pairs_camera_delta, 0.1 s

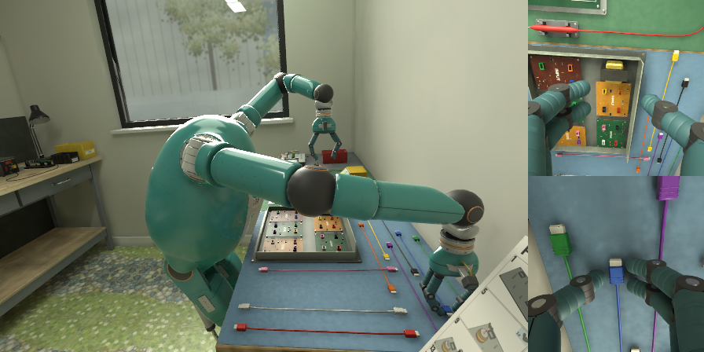R 403 285 632, 8 95 30, -99 3 16, 20, tips 0 -19 146, 12 18 147, -12 18 146. L 239 -81 1135, 6 97 22, 99 -3 -13, 50, tips 0 34 146, 12 -33 147, -12 -33 147. Base. Camera 501, -8 -96 -28

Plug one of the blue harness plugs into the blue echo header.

R: position x=+0 y=+1 z=+0 grip=-1 thumb thumb_x=+0 thumb_y=+2 thumb_z=+0 index index_x=+0 index_y=-2 index_z=+0 middle middle_x=+0 middle_y=-2 middle_z=+0 | L: position x=+0 y=+0 z=+0 grip=+1 thumb thumb_x=+0 thumb_y=+0 thumb_z=+0 index index_x=+0 index_y=+0 index_z=+0 middle middle_x=+0 middle_y=+0 middle_z=+0 | base forward=+0 left=+0 turn_left=+0.0
